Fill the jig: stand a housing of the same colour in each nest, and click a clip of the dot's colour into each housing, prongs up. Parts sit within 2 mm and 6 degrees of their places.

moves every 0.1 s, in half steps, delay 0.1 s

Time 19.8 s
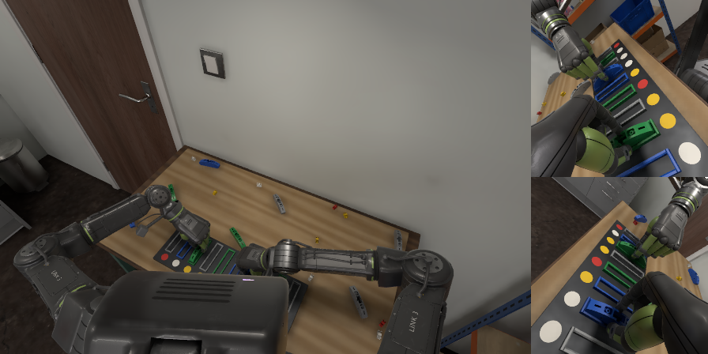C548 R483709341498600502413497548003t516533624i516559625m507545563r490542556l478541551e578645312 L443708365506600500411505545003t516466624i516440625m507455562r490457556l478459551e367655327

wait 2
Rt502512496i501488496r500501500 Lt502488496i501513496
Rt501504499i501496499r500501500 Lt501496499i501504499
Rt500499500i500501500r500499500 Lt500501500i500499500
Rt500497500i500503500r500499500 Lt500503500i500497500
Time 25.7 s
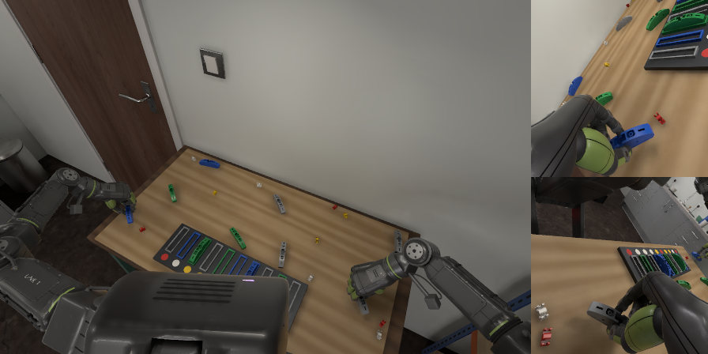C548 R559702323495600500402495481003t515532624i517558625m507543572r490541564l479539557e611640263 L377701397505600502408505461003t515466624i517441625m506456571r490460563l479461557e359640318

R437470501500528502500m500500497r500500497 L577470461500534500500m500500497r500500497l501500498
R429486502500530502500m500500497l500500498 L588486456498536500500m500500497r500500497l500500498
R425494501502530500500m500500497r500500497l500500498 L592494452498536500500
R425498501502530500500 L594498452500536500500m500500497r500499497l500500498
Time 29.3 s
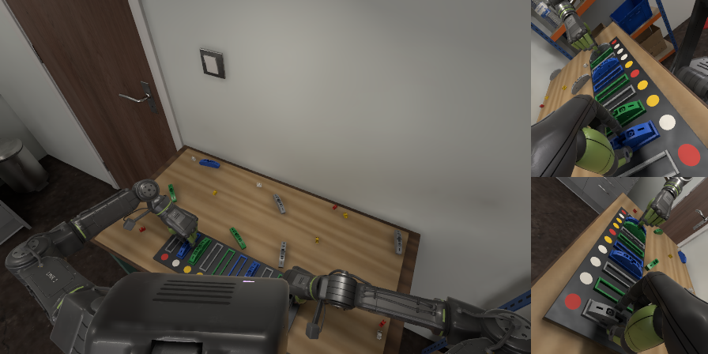C548 R513709325498600506415495553006t515531624i517560626m507545563r490543556l478542551e604645282 L433708370506600499411506544006t515468624i516439626m506455563r490457556l478458551e365653325

Rt500493500i499509499m500498507r500499504l500499503 Lt500505500i499495500m500503505r500501504l500501503
Rt500498501i499505500m499499509r500498507l501498505 Lm500501507r500502507l501502506
Ri499501501l500499503 Lm500500506r500500504l500500503
Rm500501504r500500504 Lr500500503l500500503
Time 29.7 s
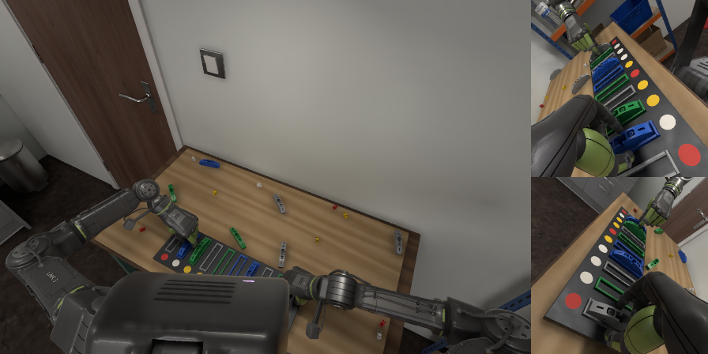C548 R513709325498600506415495553017t515524624i516569625m507543570r490541560l478540555e604646282 L433708370506600499411506544014t515474624i515432626m506458568r490459560l478460555e365653325

R500496498t500501500r500500502l500500502 Lm500500502r500500502l500500502
R500494498r500500502 L500494498m500500502r500500502
R500492498m500500501l501500502 L500490498r500500502
R502478496r500500501e502482500 L500478498m500499502l501500501
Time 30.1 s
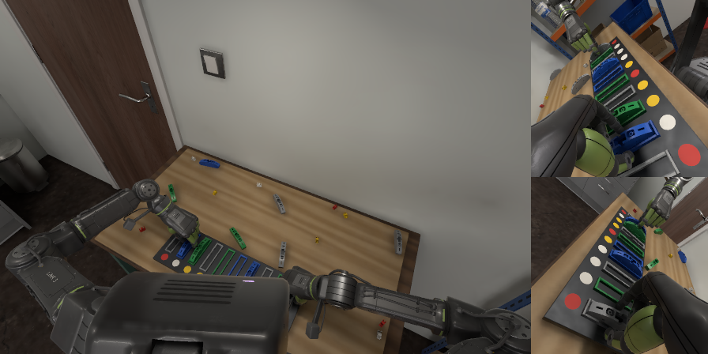C548 R513709325498600506415495553015t515525625i515569626m507544573r490541565l478539558e604645282 L433708370506600499411506544015t515474624i515432626m506458572r490459564l478460558e365653325

R504462498r500500501l501500501e504468500 L500464498r500501501
R519452508504498500500 L497454510500494500500
R540450517506496499500l500500501 L490454521500486500500r500501501
R563462527506494497500 L484464534500480502500
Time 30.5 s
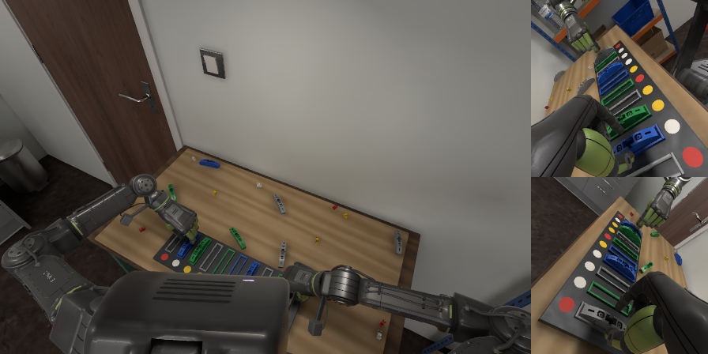C548 R514702325497600507415494552015t515526625i515569626m507543574r490541566l479539559e605639281 L432701371506600499410506543015t515474624i515432626m507457574r490460566l479461559e364650325

R580478535506492497500 L479476546500478502500
R592490543506492497500 L476488554500476500500
R596496543508492497500 L473496557500476500500
R598498543509490495500 L473498557500476500500
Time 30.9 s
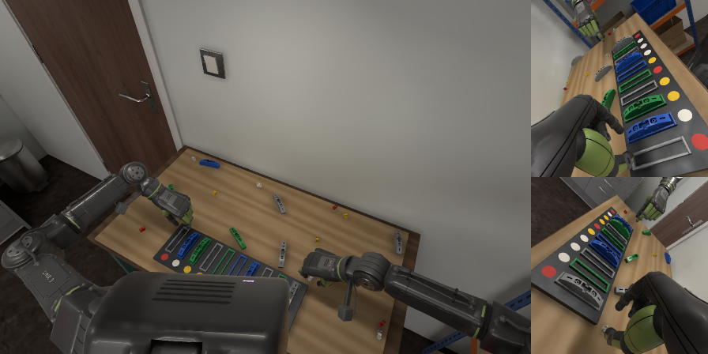C548 R531696333499599511412494547015t515526625i515569626m507543574r490541566l478539560e610632271 L427696380506600500404506528015t515475624i515432626m507457574r490460566l479461559e365650326

R598500543509490495500 L473498555502476502500
R598500543507492495500 L471498557502476502500
R598500541507492495500 L473498557502476500500
R598500541509490495500 L473496557500478500500
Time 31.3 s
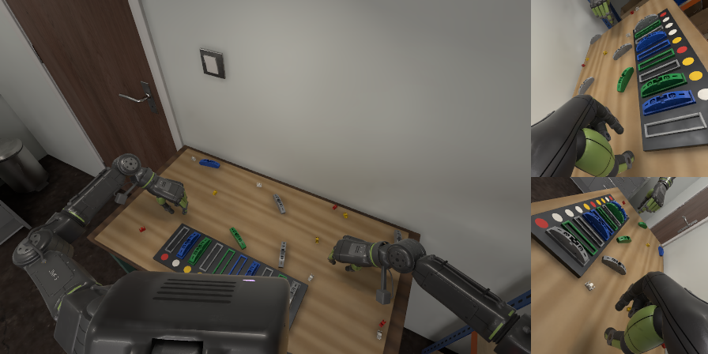C548 R552696344501599517409493541015t515526625i515569626m507543574r490541566l478539560e611634264 L421696394506600500401506509015t515475624i515432626m507457574r490460566l479461559e368652330

R598498543509490495500 L473496557500478502500
R596498543509492495500 L473498557502476502500
R596500543507492495500e493508525 L471498555502476500500
R596500543506492497500e490508533 L471496555502476500500
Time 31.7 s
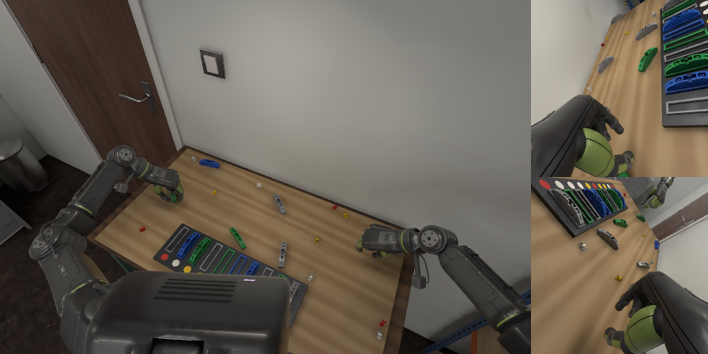C548 R573696354502597523406493534015t515526625i515569626m507543574r490541566l478539560e611637265 L415696407506600501401506492015t515475624i515432626m507457574r490460566l479461559e373654335

R596500543509492495500e487510539 L471498555500476502500
R590500539509492495500e485512545 L474498553500476502500
R582500536507492495500e480510550 L476498548502478500500
R567510528507492495500e480512552 L482508538502480500500
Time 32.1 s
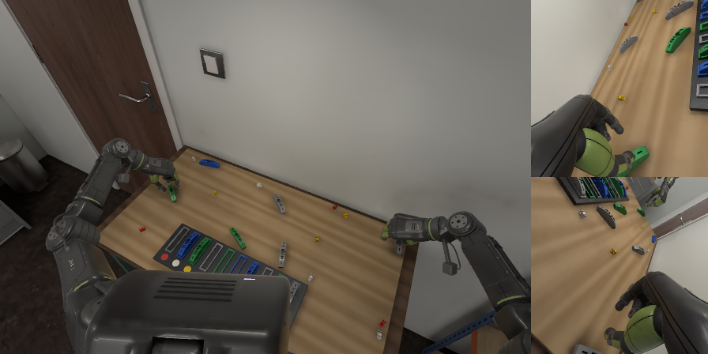C548 R594696364502596529404494528015t515526625i515569626m507543574r490541566l478539560e608639274 L409696419505600501404505474015t515475624i515432626m507457574r490460566l479461559e379653341

R550520520506494497500 L487518527500484502500
R531532512 L490530515500488502500
R516538504502500498500 L495536507502494500500
R506526499 L498524500502498500500
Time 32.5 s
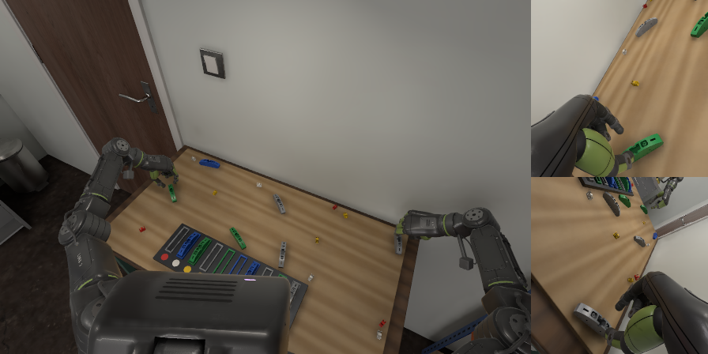C548 R605701370502594533403494523015t515526625i515569626m507543574r490541566l478539560e604643283 L406700426505600501408505462015t515475624i515432626m507457574r490460566l479461559e383654345

R500508498500500498500
L500498496
hold
hold
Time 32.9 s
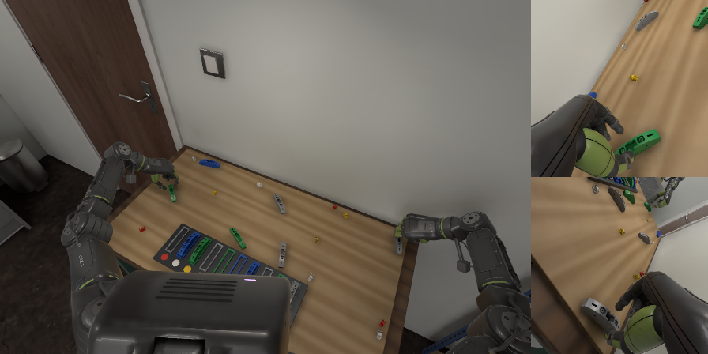C548 R606705370503594533403495523015t515526625i515569626m507543574r490541566l478539560e603645283 L405704426505600502408505461015t515475624i515432626m507457574r490460566l479461559e384656345

hold
R493496505500498500500
R489498509 L500498498
R491510507 L502508498
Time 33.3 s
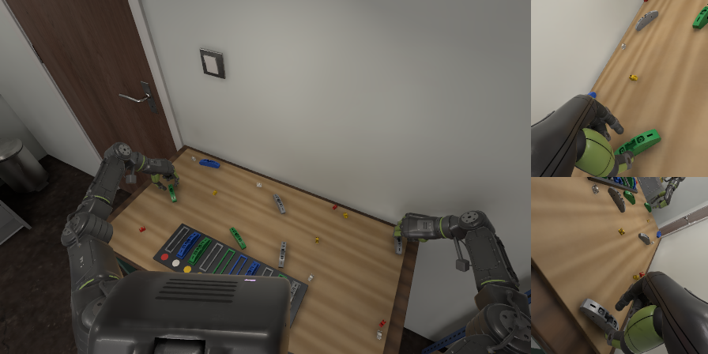C548 R605704371503594533403495522015t515526625i515569626m507543574r490541566l478539560e603645284 L406704427505600502408505461015t515475624i515432626m507457574r490460566l479461559e384656345

R498522500 L502520496
R500526498 L502526496500502500500
R500524496t500505500i500493500 L500524498t500496500i500506500
R500518496 L500518498
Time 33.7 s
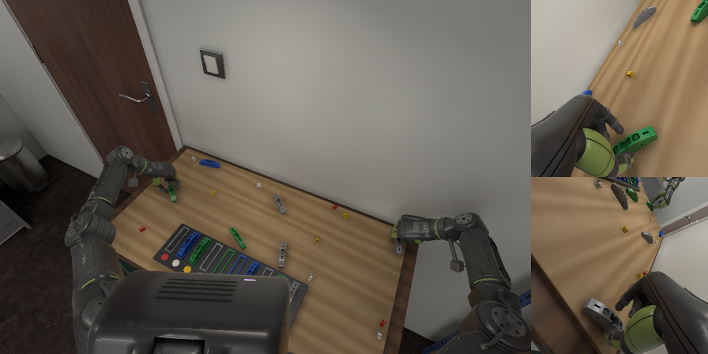C548 R604709372503594533403495522015t515526625i515568626m507543574r490541566l478539560e602647286 L406709427505600502408505462015t515474624i515432626m507457574r490460566l479461559e385657345

R500510498t499505500i500493500 L500510496t500496500i501506500
Rt500505500i501493500 L500504496t500497500i501506500
Rt500505500i501493500 Lt500497500i501506500
Rt500501499i500497499 Lt499497500i500506500
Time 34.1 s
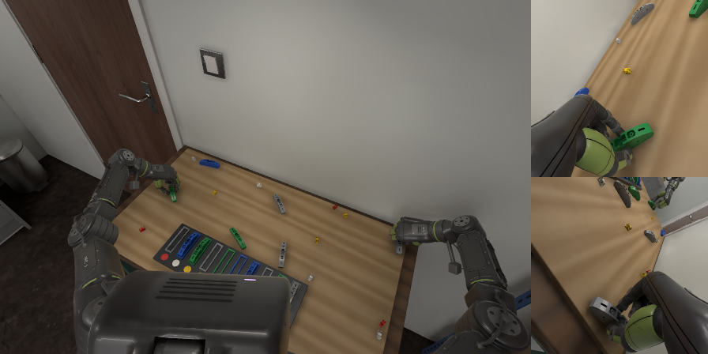C548 R604711372503594533403495522005t515531625i516560626m507543574r490541566l478539560e601649287 L406711427505600502408505462006t515470624i516440626m507457574r490460566l479461559e386658345

R500496498t500507498i501491497m500500499r500500499l501500499 L500492498t500498500i500504499
R500478498t501514495i502486494m500500497r500500497l501500497 L500474498t501492497i502510496m500500498r500499498l500500499
R496454498t502519494i503483493e509474493 L503452494t502485495i503515494m500500497r500500497l500500497e484478496
R479438492500502500500m500500497r500500497l501500497e519464474 L512438483500506500500t502482494i503516493m500500497r500500497l501500497
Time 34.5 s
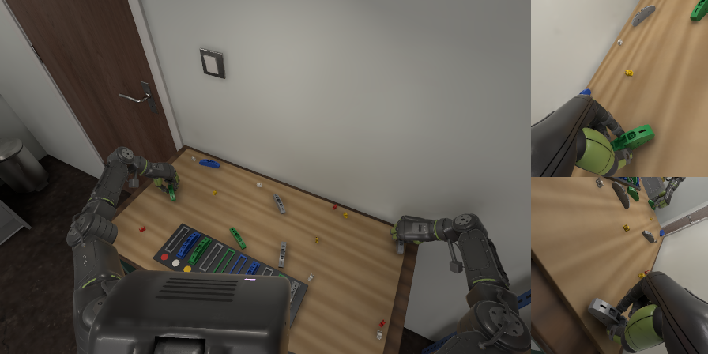C548 R604709372503594533403495522003t515532624i516558626m507544572r490540564l479539558e601648286 L406708427505600502408505462005t515470624i516443625m507457573r490460565l478460559e386658345

R458436483502504500500i503483494m500500497r500500497l501500498e527466457 L522434470500512500500m500500497r500500497
R435454474502506500500m500500497l500500498e528472451 L536450454500516500500m500500497r500500497l501499498
R415472470500506500500m500500497r500500497l500500498 L545470441500520500500m500500497r500500497l500500498
R401486466500506502500 L552488434500522500500m500500497r500500497l500500498
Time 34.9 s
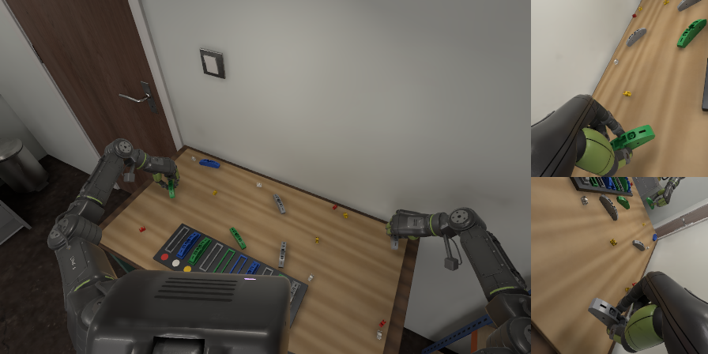C548 R593698368504594533403496526003t515532624i516558626m507544569r490540561l479540555e607640277 L412696419504600502404505471004t515469624i517443625m507456569r490460561l479460555e379653341

R395492466502506502500i503483493m500500497r500501497l500501498 L552496432498520500500m500500497r500499497l500500498
R395496466502506500500e509482475 L554498430498520498500
R395498466500506500500m500500497r500501498l500501498 L554496430500522498500m500500497r500499498l500499498
R393498464500506502500 L554498430498522500500
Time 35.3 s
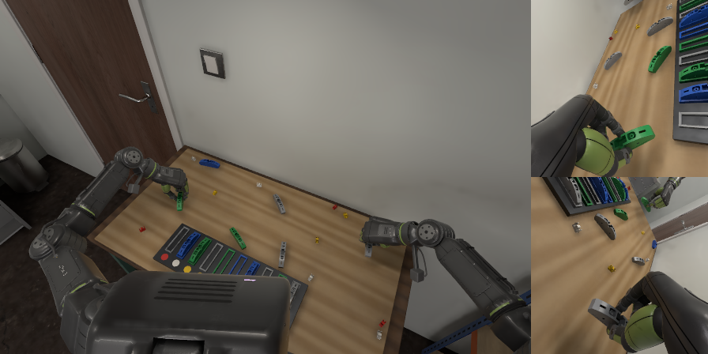C548 R571697361507594533405496530003t515532624i516557626m507544566r490541558l478540553e610637269 L423696404504600501401505487004t515469624i517443625m507456566r490459558l479460553e372654334

R393498464500506502500m500501498r500501498l500501499 L554498432498520500500
R393498464500506502500 L554498430500520500500t503483495i502515494m500499499r500499499l500499499
R393496464500506502500e491478529 L554498430500522500500
R393496464500508502500e487480539 L552498430498522500500
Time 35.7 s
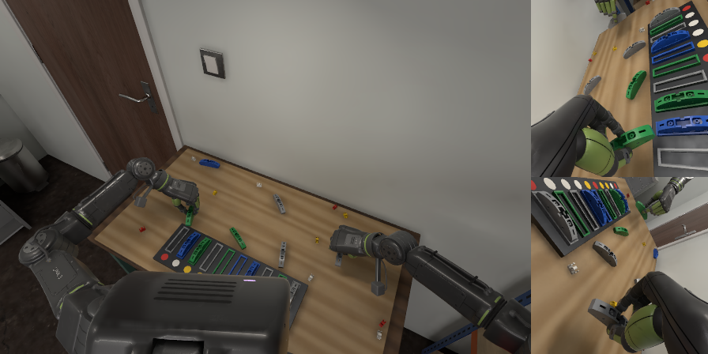C548 R547697353508594532406496535004t515532624i516557626m507545563r490542556l478541551e610634271 L435696389504600501400504503004t515469624i517443625m507456563r490458557l478459551e369653330

R395498464500508502500e483498546 L552498432498520500500r499499499
R395500464500506502500e477514556 L554498432500520498500
R397500464500506502500e471526561 L554498430500522498500e500504500
R397496466500508502500 L554496432498520500500
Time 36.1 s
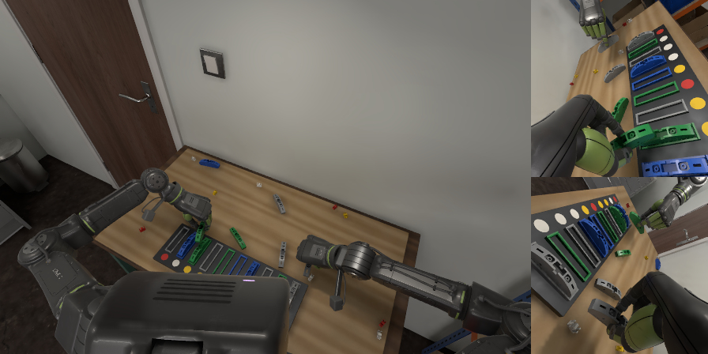C548 R524697345510594532408496539004t515532624i516557626m507545563r490542556l478542551e606633281 L447696374504600500402504519004t516469624i516443625m507455563r490457556l478458551e369654330

R397498466500508500500 L552498432498520500500
R403496467502508500500t503518494m500500499r499501500 L550498435500522500500
R413500470500508502500 L547500441500520500500
R430508476500506502500 L538506452500518500500
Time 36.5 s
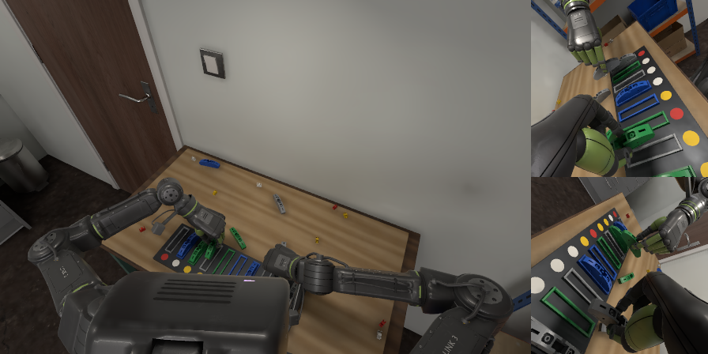C548 R502697338511594532411496545004t515532624i516557626m507545563r490542556l478542551e595641297 L458696360503600499406503534004t516469624i516443625m507455563r489457556l478458551e371656332

R448518480500506500500 L526516463500514500500
R469528486e467526524 L517528476498510500500
R487534492 L510532487
R496522496 L505522494500502500500
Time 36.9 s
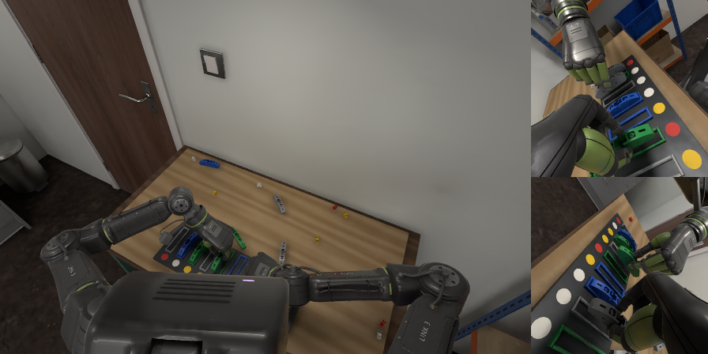C548 R492702335513594531412496548004t515532624i516557626m507545562r489543556l478542551e585648306 L463701353503600498410504543004t516469624i516443625m507455563r489457556l478458551e375661334

R500506496
hold
hold
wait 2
R502506502502502498500 L502506498502500500500
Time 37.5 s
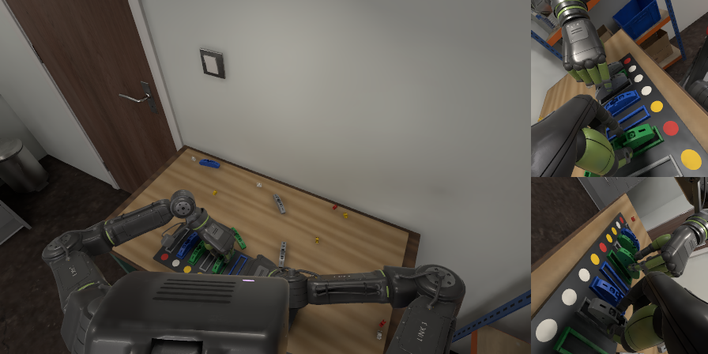C548 R492704335512594531412496548004t515532624i516557626m507545562r489543556l478542551e584650306 L463703353503600498410504544004t516469624i516443625m507455563r489457556l478458551e375662334

R504514504 L504512498504502500500
R502516502 L504514498504502500500
R502512498 L502514496
R500510496 L500512496
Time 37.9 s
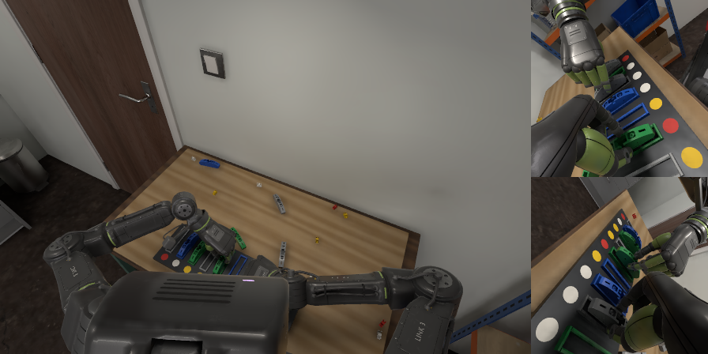C548 R492706336513594532413496549004t515532624i516557626m507545562r489543556l478542551e584652306 L464705354503600500410503544004t516469624i516443625m507455563r489457556l478458551e375663334

R500510496 L500508498
R500506498 L502504498
R502504498 L502502498
hold
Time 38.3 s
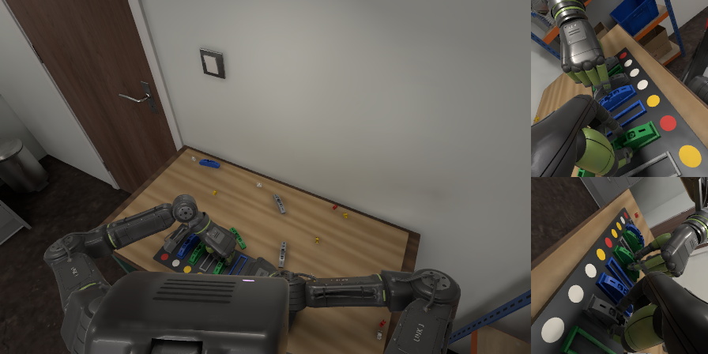C548 R492709336513594532413496548004t515532624i516557626m507545562r489543556l478542551e584654306 L464708353503600500410503544004t516469624i516443625m507455563r489457556l478458551e376663333

R502500498t504518494i502484494
hold
hold
Rt502509497i502492497 Lt501491498i501508498
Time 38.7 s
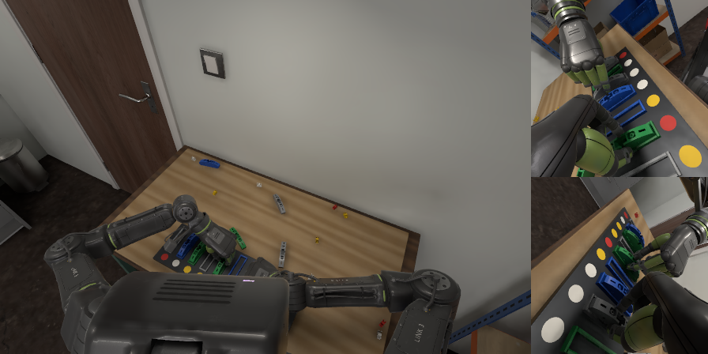C548 R492709336513594532413496548004t515532624i516558626m507545562r489543556l478542551e584654306 L464708353503600500410503544004t516469624i516443625m507455563r489457556l478458551e376664333

Rt499500500i501500500 Lt500499500i500501500
Rt500498500i500502500 Lt500502500i500498500
Rt500496500i499504500 Lt500504500i500496500
Rt500492500i499509499m500500502r500499502l500499501 Lt500507500i499491500m500500502r500501502l500501501
Rt500492500i499509499m500497504r500499504l500499504 Li499491500m500501505r501503503l500500503
Ri499505500m500499507l500499503 Lt500501500i499494500m500501504r500502506l500501503
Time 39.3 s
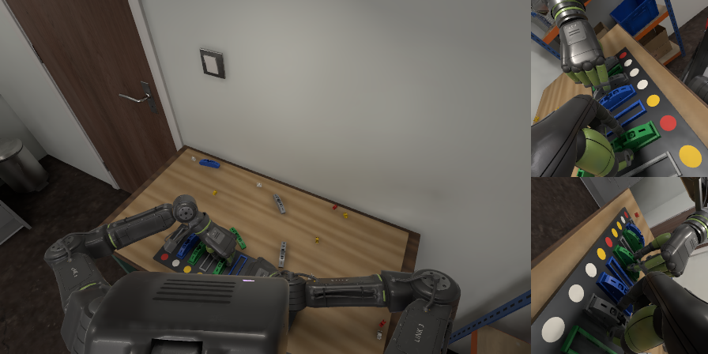C548 R492709336513594532413496548011t515528624i516563626m507545563r490542557l478541551e584654306 L464708354503600500410503544012t515473624i516438626m507455564r490458556l478458551e376664333

Rt500501500m500500506r500499506l501499505 Lm500501506r500501504l501502506
R500496498m500500506 Lm500500505r500500503
Rm499500505r500499505l501499504 Lm499500505r500500502l500500503
R500496498m499500502r500500502 L500496498r500500502l500500502
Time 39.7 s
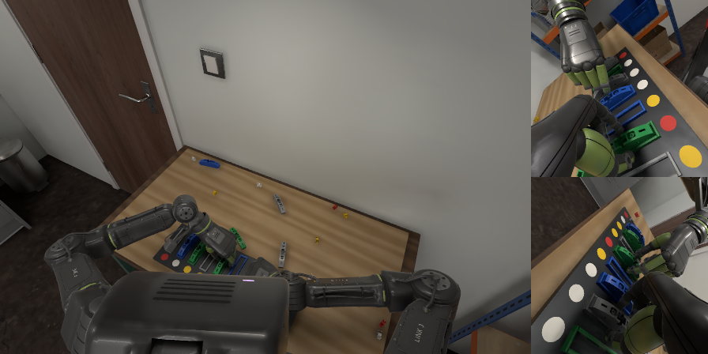C548 R492709336513594532413496549016t515525624i515569626m507543570r490541563l478540557e584654306 L464708353503600500410503544015t515474624i515432626m507457571r490460562l478461557e376664333

R502494498m500501502r500500502 L500494498m500500502r500500502
R502484496 L502484496r500500502
R500472498 L502470496r500500502l501500501
R500460498 L500460498
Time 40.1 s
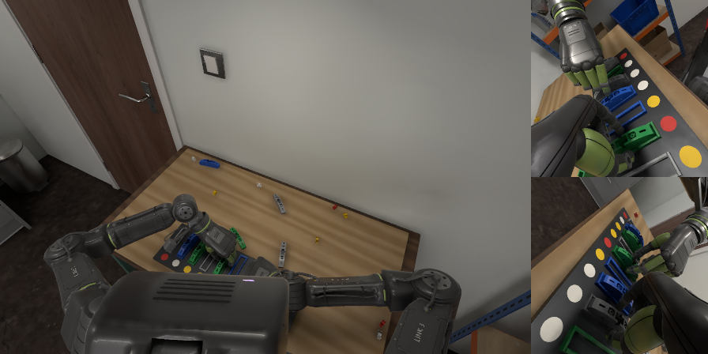C548 R492707336513594532413496548015t515525624i515568626m507543574r490540566l479539559e584653306 L464707353503600500410503544015t515474624i515432626m506457574r490460565l478461559e375663333

R500450496 L500454500
R500454498 L500458498
R500468498 L500470498
R500482498 L502484498
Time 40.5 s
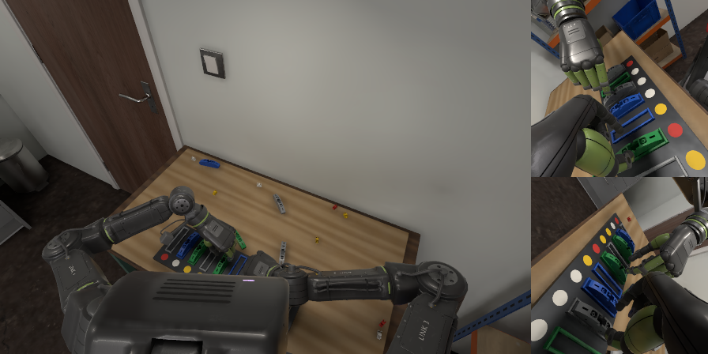C548 R492698336513594532413496549015t515525624i515568626m507544574r490540566l479539559e584647307 L464698353503600500410503544015t515474624i515432626m507457574r490460566l479461560e375660335

hold
R502496498
hold
hold
hold
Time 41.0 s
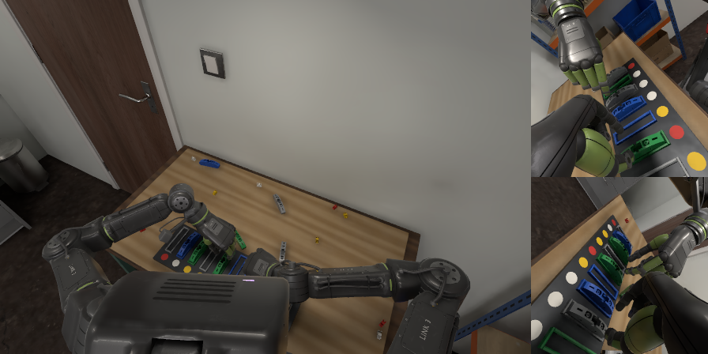C548 R492696336513594532413496548015t515525624i515568626m507544574r490540566l479539559e584646307 L464696353503600500410503544015t515474624i515432626m507457574r490460566l479461560e376660335

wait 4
L500498496 B500503498
B499511491
B499523482
B498534473
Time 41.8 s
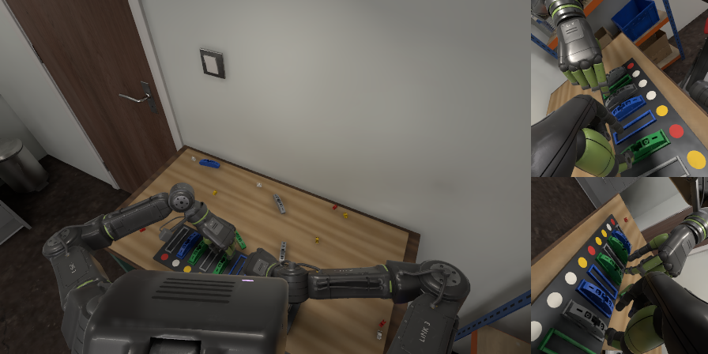C548 R492696336514594532414496550015t515525624i515568626m507544574r490540566l479539559e583646307 L463696354503600500411502546015t515474624i515432626m507457574r490460566l479461560e374660337

L490500503 B498543466
B498550461
B498554458
B498555457
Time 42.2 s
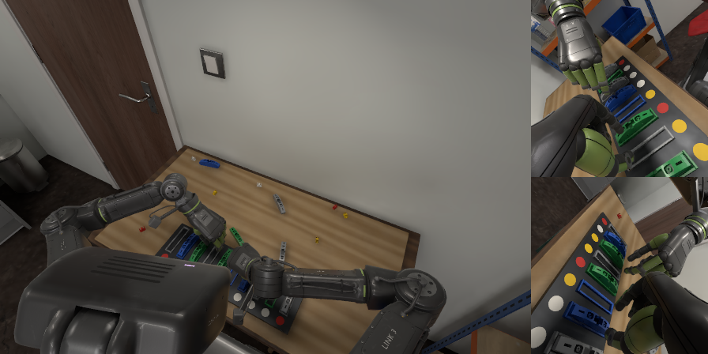C548 R480696341517594530419496559015t515525624i515568626m507544574r490540566l479539559e570646302 L454696362503600500417503555015t515474624i515432626m507457574r490460566l479461560e366660352

B498553458
B498549462
B499542467
B499532474
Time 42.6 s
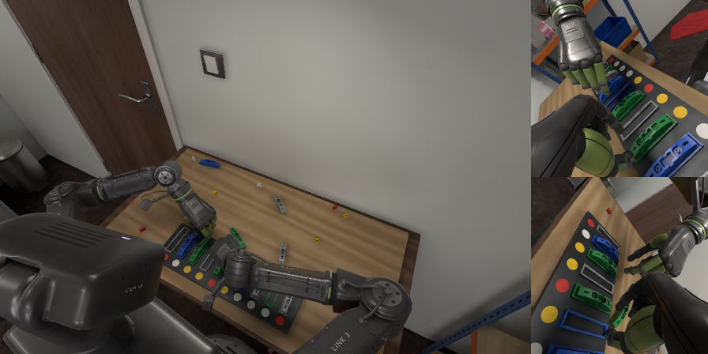C548 R469696347521594527427496569015t515525624i515568626m507544574r490540566l479539559e553646297 L445696372503600499424503565015t515474624i515432626m507457574r490460566l479461560e357660373

B499521483
B499509492
hold
hold
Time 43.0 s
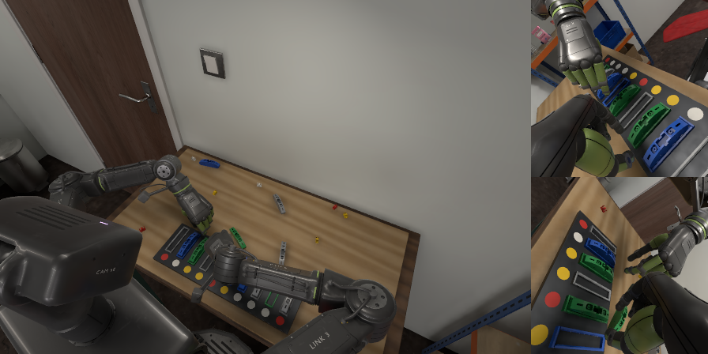C548 R466696350522594526430496572015t515525624i515568626m507544574r490540566l479539559e546646295 L443696375503600499427503568015t515474624i515432626m507457574r490460566l479461560e354660383

hold
L496500502
hold
hold
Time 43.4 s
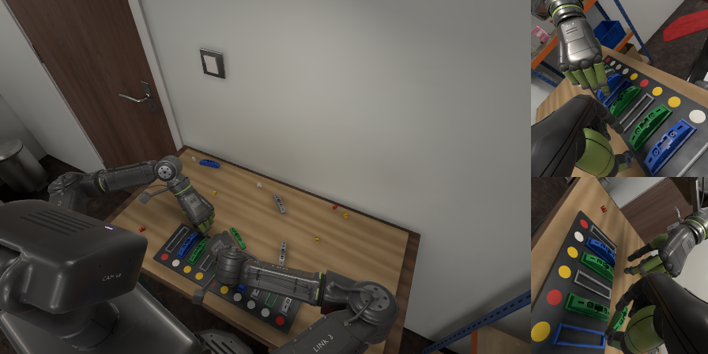C548 R466696350522594527430496572015t515525624i515568626m507544574r490540566l479539559e546646296 L444696375503600499427503568015t515474624i515432626m507457574r490460566l479461560e354660383

hold
hold
R502498500498492500500 L501496510500488500500
R501498506496484502500 L497496526500476500500
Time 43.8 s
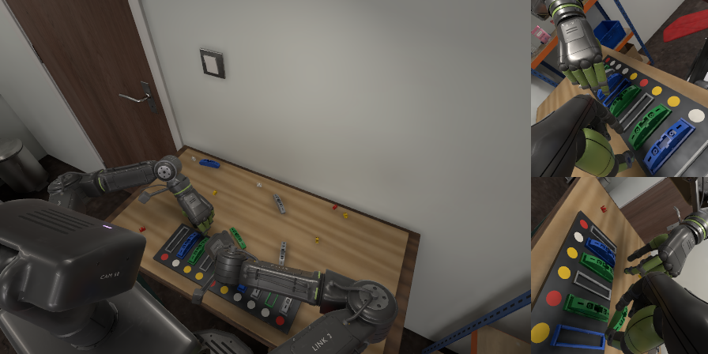C548 R466696350522594527430496571015t515525624i515568626m507544574r490540566l479539559e546646296 L444696375503600499426503568015t515474624i515432626m507457574r490460566l479461560e354660383

R503498510494478501500 L495496540500468500500
R505498513494476501500 L496498550500466500500
R506498515494476501500 L496498556500464498500
R506498515494476501500 L496498556502464498500
